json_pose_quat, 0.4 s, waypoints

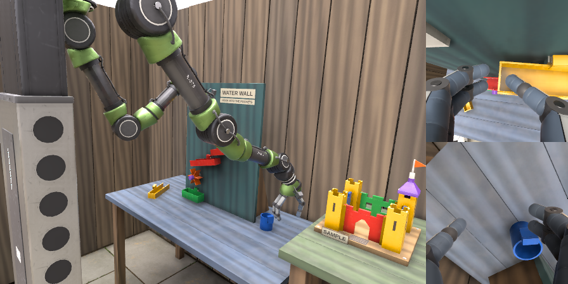R 677 -350 99, 0 0 -100, -86 51 0, 78, tips 0 -48 146, 12 47 147, -12 47 146. L 629 84 455, 58 26 -77, 2 -95 -31, 20, tips 0 19 145, 12 -18 146, -12 -18 146. Base. Camera -308 -829 588, 72 67 -18, 69 -72 4
{"right": {"position": [0.677, -0.350, 0.099], "rotation": [0.002, 0.495, -0.869, 0.002], "gripper": 0.078, "thumb": [0.000, -0.048, 0.146], "index": [0.012, 0.047, 0.147], "middle": [-0.012, 0.047, 0.146]}, "left": {"position": [0.629, 0.084, 0.455], "rotation": [0.152, -0.939, 0.040, -0.305], "gripper": 0.020, "thumb": [0.000, 0.019, 0.145], "index": [0.012, -0.018, 0.146], "middle": [-0.012, -0.018, 0.146]}, "base": [0.000, 0.000, 0.000]}

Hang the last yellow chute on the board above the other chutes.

{"right": {"position": [0.676, -0.351, 0.099], "gripper": 0.079, "middle": [-0.012, 0.047, 0.147]}, "left": {"position": [0.600, 0.117, 0.471], "rotation": [0.244, -0.860, 0.247, -0.374], "gripper": 0.022, "thumb": [0.000, 0.020, 0.146], "index": [0.012, -0.019, 0.147], "middle": [-0.012, -0.019, 0.146]}}
